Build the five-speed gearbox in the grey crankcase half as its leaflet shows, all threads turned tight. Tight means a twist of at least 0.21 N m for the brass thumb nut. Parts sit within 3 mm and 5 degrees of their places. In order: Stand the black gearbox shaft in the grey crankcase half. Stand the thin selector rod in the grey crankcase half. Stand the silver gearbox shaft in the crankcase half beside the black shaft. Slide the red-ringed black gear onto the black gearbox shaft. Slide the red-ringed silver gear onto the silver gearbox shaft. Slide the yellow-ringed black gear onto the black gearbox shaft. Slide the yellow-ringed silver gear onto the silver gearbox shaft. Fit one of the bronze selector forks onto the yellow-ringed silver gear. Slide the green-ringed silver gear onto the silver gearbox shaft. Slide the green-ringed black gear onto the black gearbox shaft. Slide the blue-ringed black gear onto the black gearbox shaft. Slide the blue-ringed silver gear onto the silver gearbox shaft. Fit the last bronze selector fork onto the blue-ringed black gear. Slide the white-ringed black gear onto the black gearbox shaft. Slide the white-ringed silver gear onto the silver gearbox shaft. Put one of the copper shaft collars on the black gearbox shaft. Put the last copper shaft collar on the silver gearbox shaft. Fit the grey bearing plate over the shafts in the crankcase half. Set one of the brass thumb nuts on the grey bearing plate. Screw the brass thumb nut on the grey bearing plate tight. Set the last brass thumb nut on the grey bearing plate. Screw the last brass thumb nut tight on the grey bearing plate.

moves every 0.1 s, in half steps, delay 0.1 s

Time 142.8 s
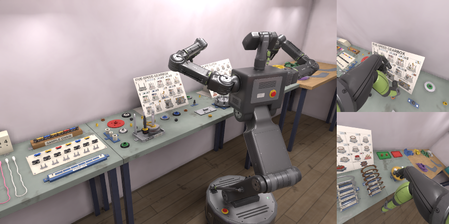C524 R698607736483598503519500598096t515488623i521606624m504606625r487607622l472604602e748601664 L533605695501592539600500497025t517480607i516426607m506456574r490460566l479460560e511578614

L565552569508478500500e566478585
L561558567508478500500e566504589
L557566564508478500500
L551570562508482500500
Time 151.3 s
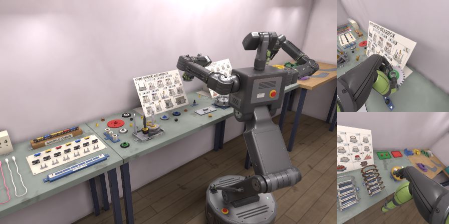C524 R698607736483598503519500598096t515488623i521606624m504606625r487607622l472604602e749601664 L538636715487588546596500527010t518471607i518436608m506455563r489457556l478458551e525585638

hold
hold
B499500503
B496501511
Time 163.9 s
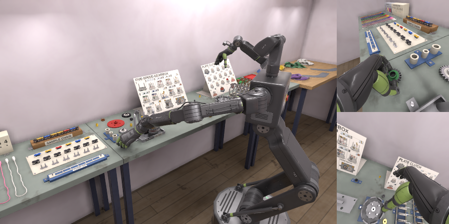C524 R600607711484598492452500588096t515488623i521606624m504606625r487607622l472604602e685601689 L435685551476588540585500552019t517477606i517429608m506456574r490460566l478461559e528613506

L502508498t500499500i500502500r499500500
L502510500t500499499i501505499r500500499
L502506498t500495499i501508498m500500497r500500497l501500498
Lt500494498i501508497
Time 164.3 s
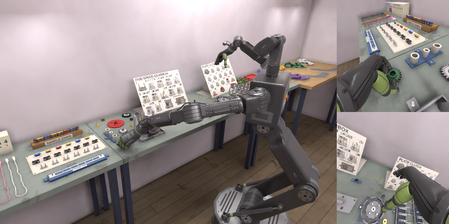C524 R600607711484598492452500588096t515488623i521606624m504606625r487607622l472604602e685601689 L435686551475588541585500552016t517475606i517432607m506456574r490460566l478461559e528614506

Lt500496500i500505499m500500497r500500497l501499497
Lt500497500i501505499m500500497r500500497
Lt500494499i501507498m500500497l501500498
Lt500493498i501508497m500500497r500500497l500500498
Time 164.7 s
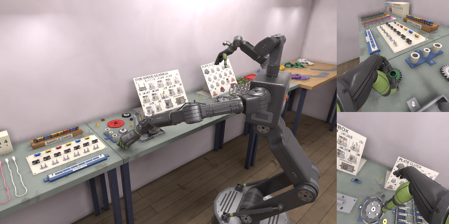C524 R600607711484598492452500588096t515488623i521606624m504606625r487607622l472604602e685601689 L435686551476588541585500552011t517472605i518436606m506456570r490460562l479460556e528614506

L502504500t501490497i502510496m500500497l500500498
Li502511496m500500497r500499497l500500498
Lm500500497l500499498
L502502498t499490496m500500497r500499498l500499498
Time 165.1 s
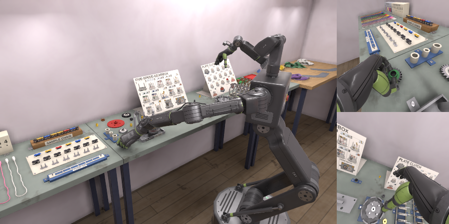C524 R600607711484598492452500588096t515488623i521606624m504606625r487607622l472604602e685601689 L435686551475588541585500552010t518471606i518436607m506456567r490460559l479460554e528614506

L502498498
L502492498
L502482498m500499499r500499499l500499499e498486498
L502470498t500494497i501508497e496482496
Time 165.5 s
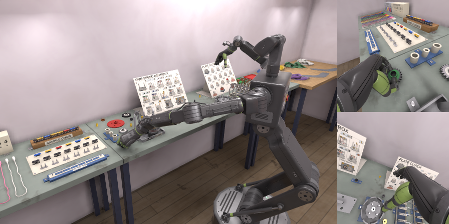C524 R600607711485598492452500588096t515488623i521606624m504606625r487607622l472604602e685601689 L435686551476588540585500552010t518471606i518436608m506456563r490459557l478459552e528614506

L502466500t500495497i501507497e500482494
L502472498t500497498i501505498r499499499e502486494
L502482498
L502492498t500496498i501507497
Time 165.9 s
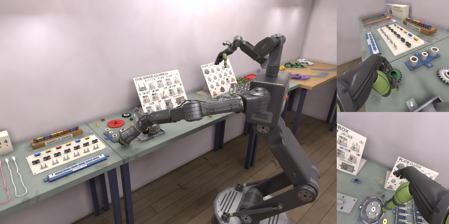C524 R600607711484598492452500588096t515488623i521606624m504606625r487607622l472604602e685601689 L435681551476588540585500552010t517471606i518436608m506455563r490458556l478458551e528610504

Lt500494497i501508496r500499500
Lt500493497i501509496
Lt501492496i502510495
Lt501491496i502511495
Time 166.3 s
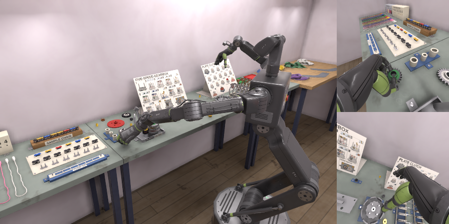C524 R600607711485598492452500588096t515488623i521606624m504606625r487607622l472604602e685601689 L435680551476588540585500552010t517471606i518436608m506455563r490457556l478458551e528610504

Lt501490495i502511494
hold
L502492500
L506474502500506500500
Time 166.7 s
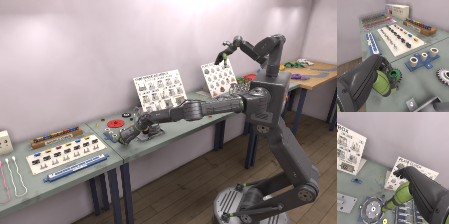C524 R600607711485598492452500588096t515488623i521606624m504606625r487607622l472604602e685601689 L435680551476588540585500552010t518471606i518436608m506455563r490457556l478458551e528610504

L510450508500512500500
L519426513500512500500
L525412519500512500500
L531404525502512500500e507456474
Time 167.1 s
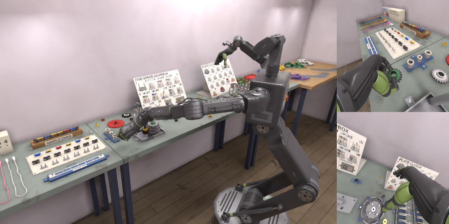C524 R600607711485598492452500588096t515488623i521606624m504606625r487607622l472604602e685601689 L437671553478588542589500546010t518471606i518436608m506455563r490457556l478458551e529605500

L535404530502514500500e509452478
L540406536500514500500
L546412540500514500500
L554420550502516500500
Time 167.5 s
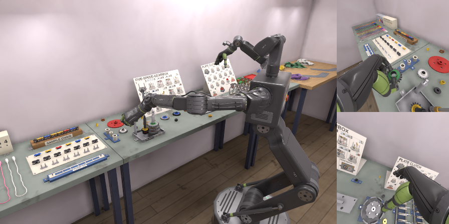C524 R600607711484598492452500588096t515488623i521606624m504606625r487607622l472604602e685601689 L444651559482588544593500538010t518471606i518436608m506455563r490457556l478458551e531596494

L558436553502518500500
L563468557500520500500e504480500
L560500555500522500500
L544522540502522500500
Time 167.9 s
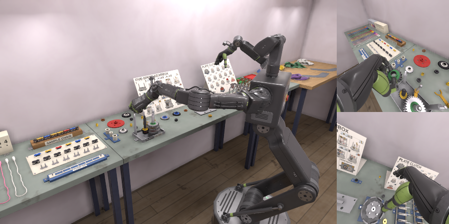C524 R600607711485598492452500588096t515488623i521606624m504606625r487607622l472604602e685601689 L456639571488588546597500526010t518471606i518436608m506455563r490457556l478458551e532591492

L523530521502518500500
L510520506502510500500
L504506500
hold
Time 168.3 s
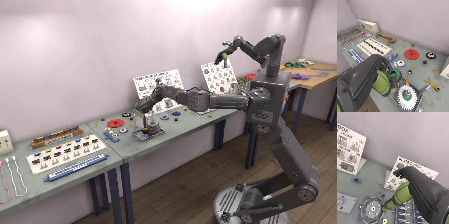C524 R600607711485598492452500588096t515488623i521606624m504606625r487607622l472604602e685601689 L463644577494587548599500513010t518471606i518436608m506455563r490457556l478458551e532593492

hold
hold
L502510498
L502522496500500502500
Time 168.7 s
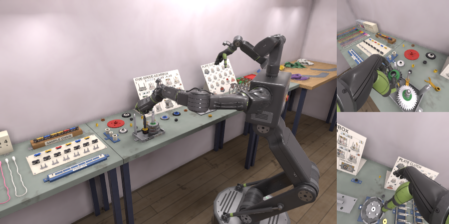C524 R600607711484598492452500588096t515488623i521606624m504606625r487607622l472604602e685601689 L463644577494587549599500513010t518471606i518436608m506455563r490457556l478458551e532593492

L502528496
L502526498
L502524498
L502522498
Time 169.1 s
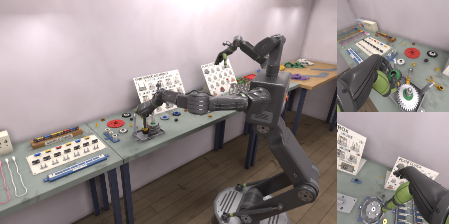C524 R600607711484598492452500588096t515488623i521606624m504606625r487607622l472604602e685601689 L463650577493587548599501513010t518471606i518436608m506455563r490457556l478458551e532595492

L502522498
L502520498e498504504
L502512498e498502504
Le498500504
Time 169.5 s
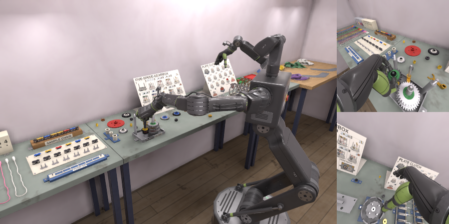C524 R600607711484598492452500588096t515488623i521606624m504606625r487607622l472604602e685601689 L463656577493587549599501513010t518471606i518436608m506455563r490457556l478458551e531597492

L502498498
hold
L502500498
L502514498
L502532498
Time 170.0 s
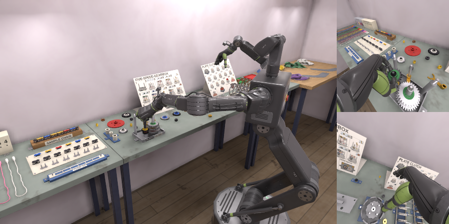C524 R600607711484598492452500588096t515488623i521606624m504606625r487607622l472604602e685601689 L463656577493587549599501513010t518471606i518436608m506455563r490457556l478458551e531597492

L500542498
L500544498
L502534498
L502524498
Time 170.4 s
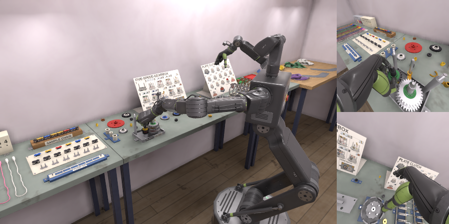C524 R600607711484598492452500588096t515488623i521606624m504606625r487607622l472604602e685601689 L463665577493587548599501513010t518471606i518436608m506455563r490457556l478458551e530601493

L502518498e498504506
L502514498e496504508
L502506500e498500506
hold
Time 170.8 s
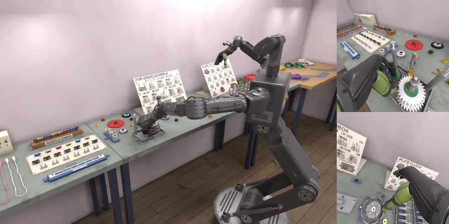C524 R600607711484598492452500588096t515488623i521606624m504606625r487607622l472604602e685601689 L463670576493587548599501513010t518471606i518436608m506455563r490457556l478458551e530603494

L502498498
hold
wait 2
Lt500493497i502509496
Lt500498499i501503499
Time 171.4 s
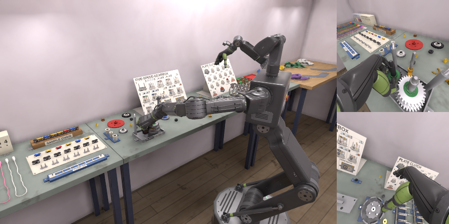C524 R600607711484598492452500588096t515488623i521606624m504606625r487607622l472604602e685601689 L463670577493587549599501513010t518471606i518436608m506455563r490457556l478458551e530603495

Lt500501500i500499500
Lt499504500i499497500
Lt499506501i499495499
Lt499508500i499493499m500501505r500502503l501502502
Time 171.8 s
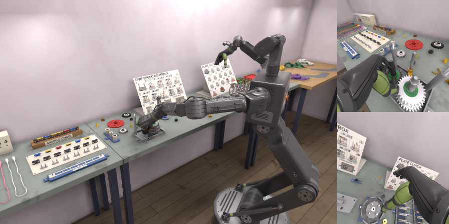C524 R600607711484598492452500588096t515488623i521606624m504606625r487607622l472604602e685601689 L463670577493587549599501513014t517473606i517434608m506455563r490457556l478458551e530603495

Lt499505501m500502507r500503504l500501503
Lt500503499i500497500m500502508r500502507l501502506
Lt500500499m500500506l500501503
Li500501500m500499505r500501503l501502503
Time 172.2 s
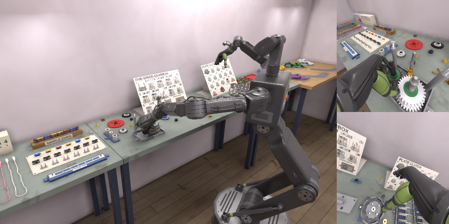C524 R600607711484598492452500588096t515488623i521606624m504606625r487607622l472604602e685601689 L463670577493587549599501513021t517479606i517428607m506458570r490460561l478460555e530603495

Lt500499500r500500502l501501503
Lr500500502
Lr500500502
L500496498r500500502
L500480498
